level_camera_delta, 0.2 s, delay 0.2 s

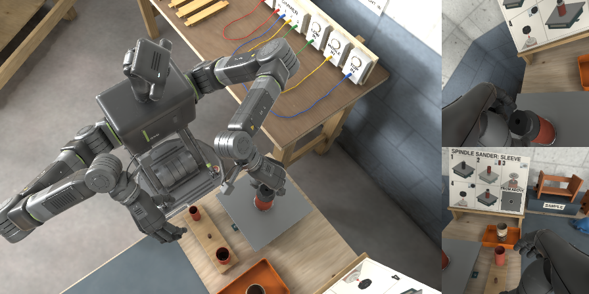R -158 845 210, 47 87 17, 36 0 -93, 74, tips 15 2 125, 21 91 126, 4 91 126, -13 92 121, -28 93 108. L 88 902 295, 0 100 1, -94 0 34, 33, tips 15 -14 124, 15 -80 126, 7 -44 74, -10 -40 66, -22 -39 59. Base. Camera 1099, -4 90 43, 100 5 0

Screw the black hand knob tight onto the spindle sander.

R500500499500500500501t500499500i500500500m500500500r500500500l500500500 L499500499500500500474t500497500i500511500m499499499r500500500l500500500 B500500500
